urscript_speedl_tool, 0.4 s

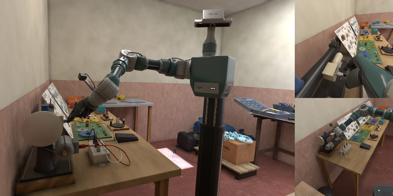R -323 196 762, -59 76 -26, -40 0 91, 1, tips 16 35 124, 17 58 125, 7 45 63, -10 43 56, -22 41 51. Base. Camera 1203, 1 12 99, 100 -4 0

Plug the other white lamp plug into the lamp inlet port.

speedl(in_tool([0.003, 0.001, 0.002, 0.00, 0.00, 0.00]), a=5)
rq_move(244)
set_thumb([-0.009, -0.054, 0.019])
set_index([-0.008, 0.056, 0.023])
set_middle([0.000, 0.000, 0.000])
set_ring([0.000, 0.000, 0.000])
set_little([0.000, 0.000, 0.000])
set_base([0.000, 0.000, 0.000])
